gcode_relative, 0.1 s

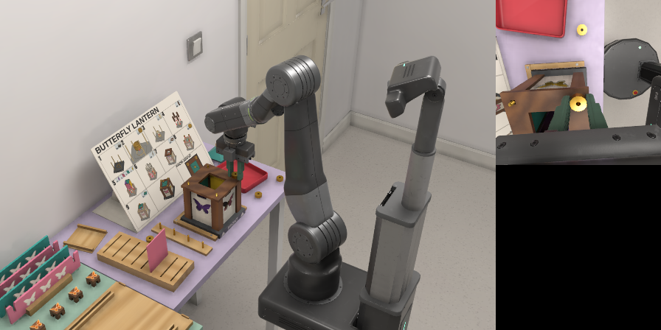R 420 -164 164, 0 0 -100, -100 -1 0, 23. Base. Camera -444 1200 1378, 42 -69 -59, -85 -52 1

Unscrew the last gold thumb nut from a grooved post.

G91 G1 X0.0 Y0.0 Z0.0 A-0.2 B-0.1 C12.8 S0.3
